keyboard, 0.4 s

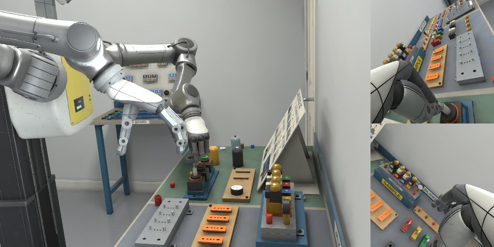R -89 229 760, 0 100 0, 100 0 -8, 104, tips 9 -10 133, 25 112 135, 7 113 135, -11 113 131. L 4 424 1193, 2 100 -7, -27 7 96, 0, tips 18 -45 133, 18 -53 135, 7 -48 67, -11 -46 60. Base. Camera 535, -2 24 97, 100 8 0

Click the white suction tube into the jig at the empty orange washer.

L> r9 thumb 0 -1 0
